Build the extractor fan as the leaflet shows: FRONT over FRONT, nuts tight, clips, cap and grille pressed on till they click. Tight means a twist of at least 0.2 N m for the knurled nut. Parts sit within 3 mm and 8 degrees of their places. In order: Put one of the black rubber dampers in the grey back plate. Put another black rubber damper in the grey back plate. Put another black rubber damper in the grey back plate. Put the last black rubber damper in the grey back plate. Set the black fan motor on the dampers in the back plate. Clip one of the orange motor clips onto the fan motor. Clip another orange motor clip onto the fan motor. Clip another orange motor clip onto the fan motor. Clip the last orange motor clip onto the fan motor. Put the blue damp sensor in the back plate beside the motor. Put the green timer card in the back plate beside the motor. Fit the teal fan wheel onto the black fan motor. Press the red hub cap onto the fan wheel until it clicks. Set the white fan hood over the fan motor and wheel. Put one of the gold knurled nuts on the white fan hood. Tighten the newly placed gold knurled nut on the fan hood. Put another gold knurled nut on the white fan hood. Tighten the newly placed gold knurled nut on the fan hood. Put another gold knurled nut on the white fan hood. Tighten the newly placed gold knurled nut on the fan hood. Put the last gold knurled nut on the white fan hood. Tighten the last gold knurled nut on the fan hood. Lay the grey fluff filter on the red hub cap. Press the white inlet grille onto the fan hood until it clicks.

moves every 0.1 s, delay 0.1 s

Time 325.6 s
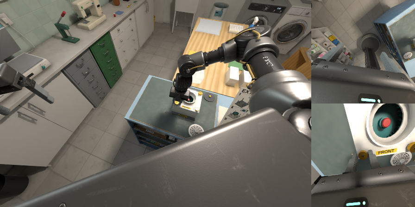C558 R537662347500600500598500479032e589561347 L404578294500600500595500532110e363503248 E480558

R500500499500432500500
R500500500500432500500
R500500500500433500500e496491502
R500500500500433500500
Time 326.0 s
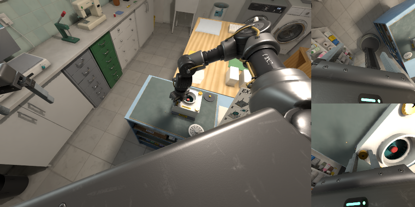C558 R537662347500600500579500562032e587558347 L404577294500600500595500532110e363503248 E480558

R500500500500433500500
R500500500500433500500e500499500
R500499500500433500500
R501500499499432500500
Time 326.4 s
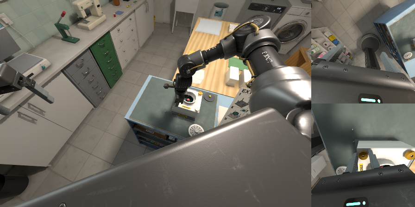C558 R537662347500600500503500600032e586556348 L404578294500600500595500532110e363503248 E480558

R501500500499432500500
R500500500500433500500
R499499500500437500500
R500499500500457500500
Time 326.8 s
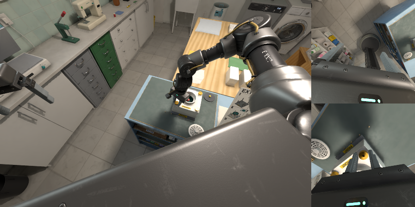C558 R537662347500600500425500566032e585555348 L404577294500600500595500532110e363503248 E480558

R500500499
hold
R500500500500500500500
R500500500
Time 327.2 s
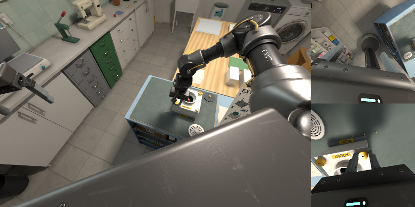C558 R537662347500600500406500534032e584554348 L404577294500600500595500532110e363503248 E480558

R500500500500502500468
R500500500500506500500
R500500500500519500500
R501500500500538500500
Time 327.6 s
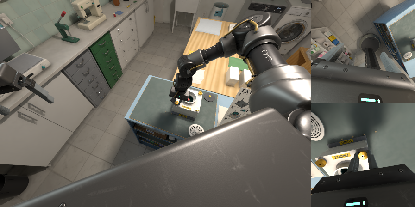C558 R537662347500600500408500538024e585554348 L404578294500600500595500532110e363503248 E480558

R501500500500554500500e502505499
R501500500500561500500
R500500499500562500500
R500500499500562500500
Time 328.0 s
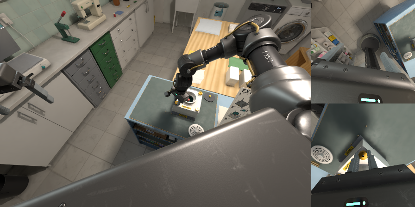C558 R537662347500600500452500588024e586555348 L404577294500600500595500532110e363503248 E480558

R500500499500562500500
R500500499500563500500e504504499
R500500499500562500500
R500500499500562500500
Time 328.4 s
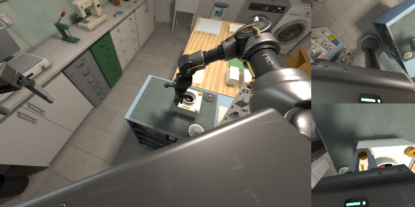C558 R537662347500600500531500595023e588558347 L404577294500600500595500532110e363503248 E480558

R500500499500562500500
R501500499500562500500
R501500499500562500500e503507498
R500500499500562500500
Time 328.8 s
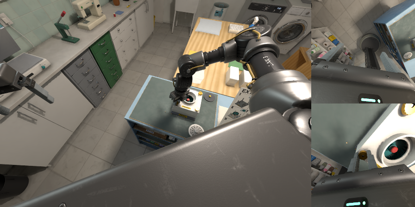C558 R537662347500600500590500543023e589561346 L404577293500600500595500532110e363503248 E480558

R500500499500563500500
R500500499500562500500e502505499
R500500499500562500500
R500500499500562500500
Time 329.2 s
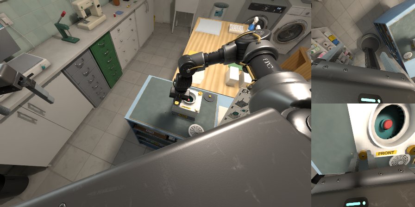C558 R537662347500600500593500464023e590564346 L404578293500600500595500532110e363503248 E480558

R500500499500563500500
R500500499500563500500e502504499
R500500499500562500500
R500500499500562500500
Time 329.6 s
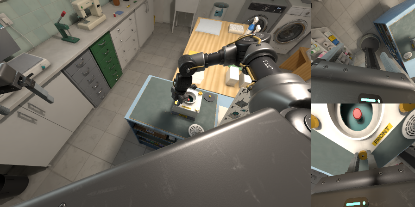C558 R537662347500600500538500408023e591566345 L404577294500600500595500532110e363503248 E480558

R500500499500563500500
R500500499500563500500
R500500499500551500500
R500500499500528500500
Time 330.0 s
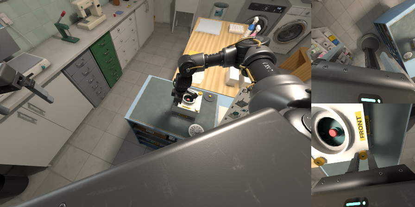C558 R537662347500600500460500408023e592568344 L404577294500600500595500532110e363503248 E480558

hold
R500500500500503500500
hold
hold
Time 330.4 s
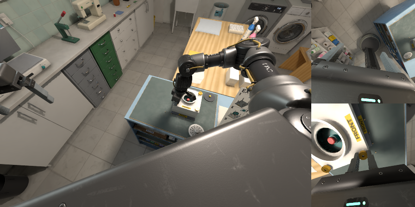C558 R537662347500600500447500415023e592569344 L404577294500600500595500532110e363503248 E480558

R500500500500512500500e500496501
R500500499500521500500
R500500500500519500500e499496501
R500500500500510500500
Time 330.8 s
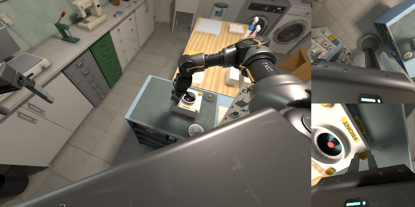C558 R537662347500600500435500424024e592569345 L404577294500600500595500532110e363503248 E480558

hold
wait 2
R500500500500502500515
R500500500500502500511
hold
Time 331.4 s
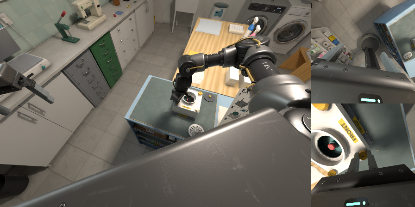C558 R537662347500600500432500427024e592568345 L404578294500600500595500532110e363503248 E480558

hold
hold
hold
R500497499
R500493499
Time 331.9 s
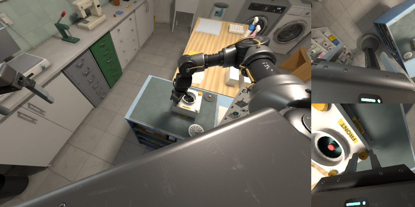C558 R537662347500600500431500428035e592568345 L404578294500600500595500532110e363503248 E480558

R500488500e501488502
R500483500e500481503
R504476501e504475502
R510470504500499500500e511471499
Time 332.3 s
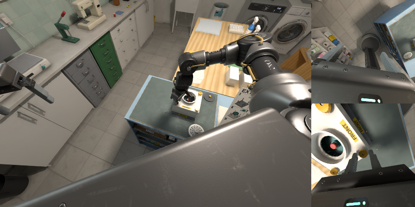C558 R537658347500600500431500428035e592564345 L404577294500600500595500532110e363503248 E480558

R519469508500497500500e518467495 Le500500500
R528472511500496500500e526470492
R538478514500495500500e535476486
R547483518499494500500e541487480
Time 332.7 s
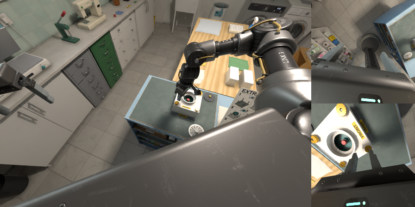C558 R543647349500600500433500426035e598553344 L404578294500600500595500532110e363503248 E480558

R553489521499493500500e542490477
R554495521500492500500e539496476
R554497522501492500500
R554500521500492499500
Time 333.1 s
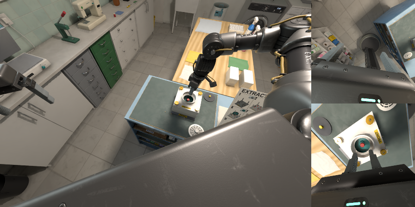C558 R561642356499600500440499420035e613549335 L404578294500600500595500532110e363503248 E480558

R554500522500493499500
R553500522500493499500
R554501522500493500500
R554503521501492500500
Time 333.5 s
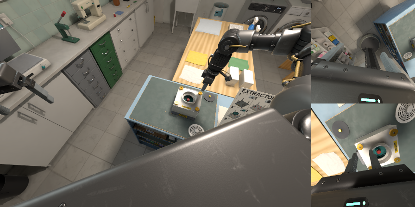C558 R582642364500600500448500415035e623549327 L404577294500600500595500532110e363503248 E480558

R551508520501493500500
R544515517501494499500
R535524514500495499500
R526533511500496499500
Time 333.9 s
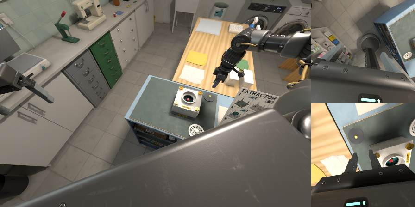C558 R601645371499600500456500410035e628551323 L404577294500600500595500532110e363503248 E480558

R516542507500497500500
R507549503
R502551501
R500545500e487520508
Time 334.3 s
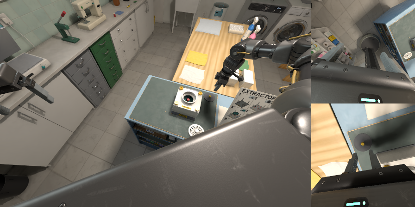C558 R609660374500600499459499409035e625558325 L404577294500600500595500532110e363503248 E480558

R499535500e488516508
R499524499
R499515499
R499508500
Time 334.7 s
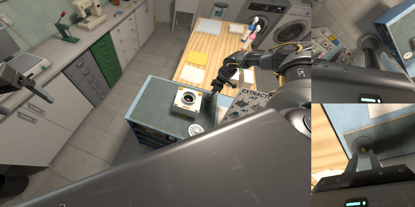C558 R609674374500600499459499409035e620565328 L404577294500600500595500532110e363503248 E480558

R500504500
R500502500
hold
hold
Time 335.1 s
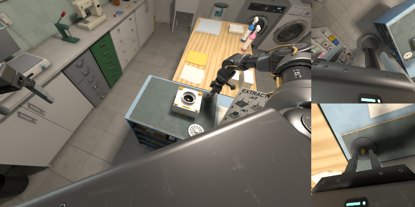C558 R609676374500600500459500409035e620566329 L404577294500600500595500532110e363503248 E480558

hold
R500503500500500500496
R501507500
R501511499
R501511499
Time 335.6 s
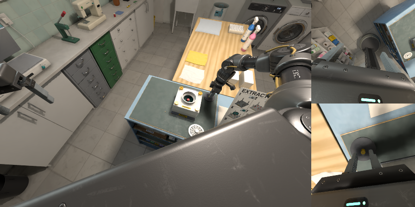C558 R609678374500600500459500409031e619567329 L404577294500600500595500532110e363503248 E480558

R500510500
R499508500
R500505500
hold
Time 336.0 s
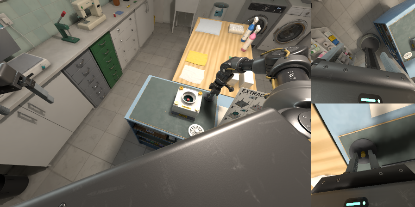C558 R609682374500600500459499409031e618570330 L404577294500600500595500532110e363503248 E480558

hold
hold
R500500500501500499470
hold
R500499500500500500500
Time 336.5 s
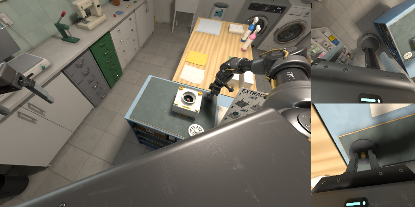C558 R609682374500600500459500409031e618570330 L404577294500600500595500532110e363503248 E480558

hold
hold
hold
R500496500
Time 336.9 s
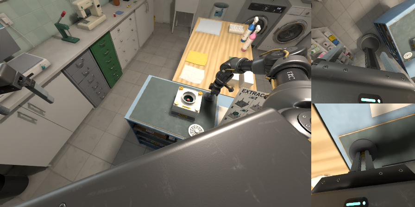C558 R609682374500600500459500409013e618570330 L404577294500600500595500532110e363503248 E480558

R500490500
R500480499
R500470499
R499459499
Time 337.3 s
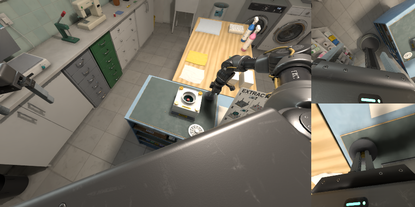C558 R609677374500600500459500409013e619568329 L404577294500600500595500532110e363503248 E480558

R500450500
R496445499e514469490
R491446496
R482452493
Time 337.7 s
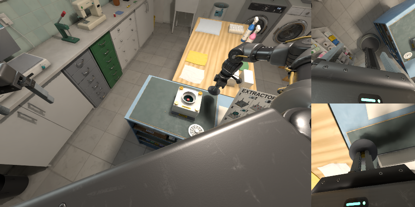C558 R608659374500600501459501409013e625558325 L404577294500600500595500532110e363503248 E480558

R475460490
R466470488
R459479485
R454488483
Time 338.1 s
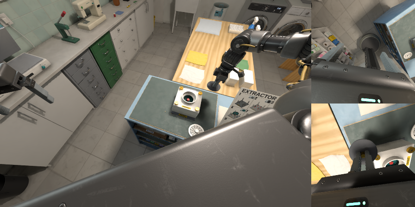C558 R598644370500600500459500409013e628551323 L404577294500600500595500532110e363503249 E480558

R451496482
R451503482e483498516
R451507482
R454510483
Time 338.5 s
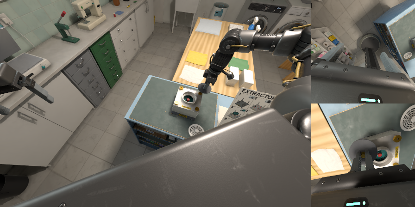C558 R580643364500600500459500409013e623550327 L404577294500600500595500532110e363503248 E480558

R457513484
R463515486
R468514488
R476512491
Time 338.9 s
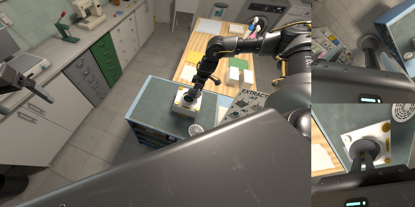C558 R564648359500600500459500409013e614552334 L404578294500600500595500532110e363503248 E480558

R484509494
R492506497
hold
hold
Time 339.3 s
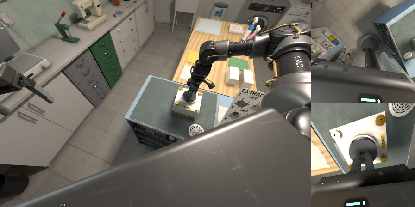C558 R559651357500600500459500409013e609555338 L404578294500600500595500532110e363503248 E480558

hold
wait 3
R501501499
R502503499
R502505499
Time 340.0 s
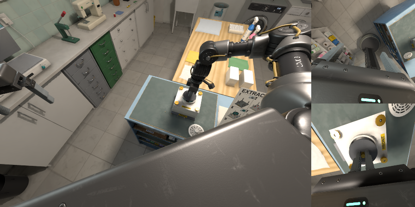C558 R559651357500600500459500409013e609555338 L404578294500600500595500532110e363503248 E480558

R501505500
R499504500
R498504501
hold
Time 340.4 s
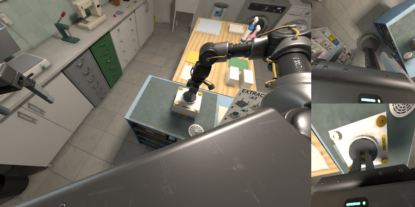C558 R559653356500600500459500409013e609556338 L404578294500600500595500532110e363503248 E480558

R500503500
hold
R501503499
hold
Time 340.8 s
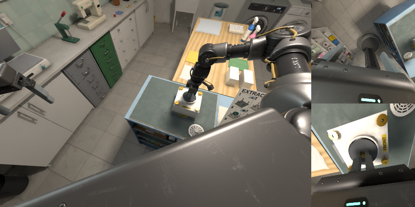C558 R559654357500600500459500409013e609557338 L404578294500600500595500532110e363503248 E480558

hold
hold
R500503500
R500507500
R500511500
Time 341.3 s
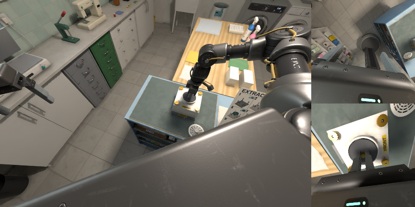C558 R559655357500600500459500409013e609557338 L404578294500600500595500532110e363503248 E480558

R500511500
R500509500
R500505500
hold
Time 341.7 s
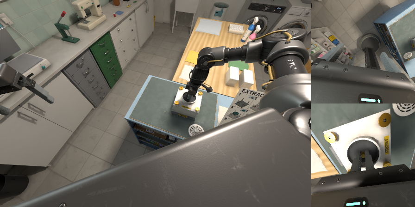C558 R559659356500600500459500409013e608560338 L404578294500600500595500532110e363503248 E480558

hold
hold
R500500500500500500525
hold
hold
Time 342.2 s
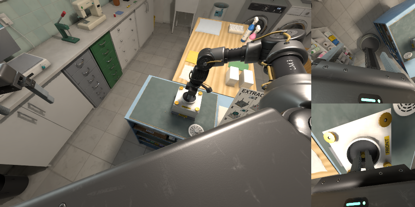C558 R559660357500600500459500409013e608560338 L404578294500600500595500532110e363503248 E480558

hold
hold
hold
R500496499e499495501
R500489499
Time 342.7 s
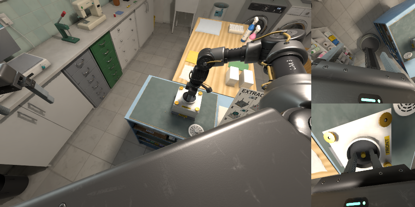C558 R559660357500600500459500409038e608560338 L404578294500600500595500532110e363503248 E480558

R500483497500499500500
R502480491500497500500
R504479482500494500500
R505479474500490500500
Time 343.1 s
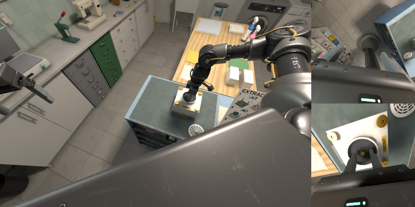C558 R559654355500600500461500408038e609556337 L404577294500600500595500532110e363503248 E480558

R507483465500487500500
R508490458500484500500
R509498453500482500500e513500490
R509506451499480500500e509504492
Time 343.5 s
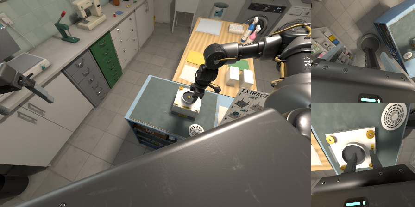C558 R561648343500600501476501403038e615554334 L404577294500600500595500532110e363503248 E480558

R510514450499480500500
R510522450499481500500
R509531451500482500500
R509541454500482500500
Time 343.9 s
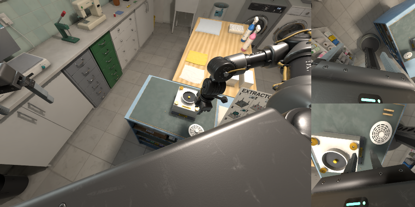C558 R564652325500600500501500400038e619557331 L404577294500600500595500532110e363503248 E480558

R507544460500484500500
R506542467500487500500
R504534476500491500500
R503524485500494500500
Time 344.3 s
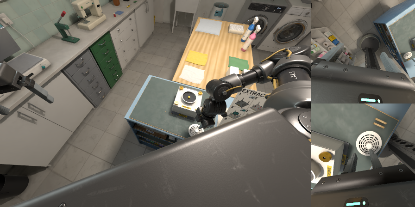C558 R567668309500600500522500402038e619571329 L404577294500600500595500532110e363503248 E480558

R502515492
R501508496
R500505498
R500502499
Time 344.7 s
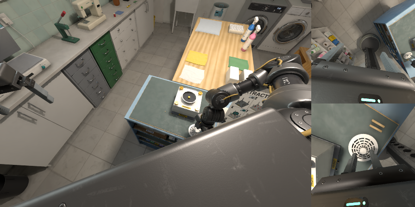C558 R568675305500600500527500404038e619576327 L404577294500600500595500532110e363503248 E480558

hold
hold
R500504500500499500500
R500508501
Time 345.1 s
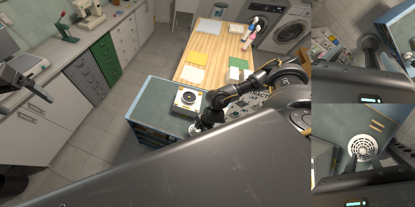C558 R568675305500600500527500404038e619577326 L404577294500600500595500532110e363503248 E480558

R500512501e499505499
R500513501e499504500
R501512499
R501509499
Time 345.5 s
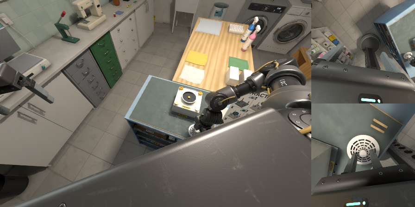C558 R568680305500600500528500404038e619579326 L404577294500600500595500532110e363503248 E480558

R500505499
hold
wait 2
R500500500500500500463
hold
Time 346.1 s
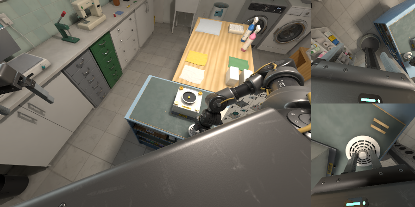C558 R568682305500600500528500404038e619580326 L404578294500600500595500532110e363503248 E480558

hold
hold
hold
hold
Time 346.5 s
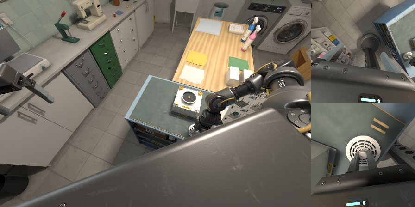C558 R568682305500600500528500404022e619580326 L404578294500600500595500532110e363503248 E480558

R500496500
R500489500
R500479500
R500470500
R500460503
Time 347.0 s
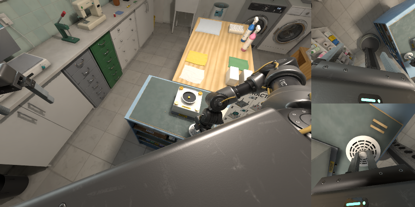C558 R568678305500600500528500404022e619578326 L404578294500600500595500532110e363503248 E480558

R498451509
R496448518
R495452526e499461509
R494460535e500464506
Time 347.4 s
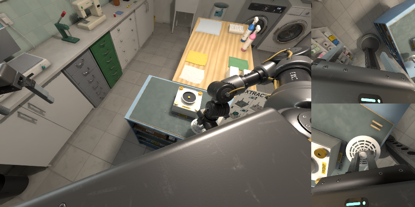C558 R567662308500600501528501404022e620567329 L404577294500600500595500532110e363503249 E480558

R492470542e499470505
R491480548e497477505
R490488550
R490495550
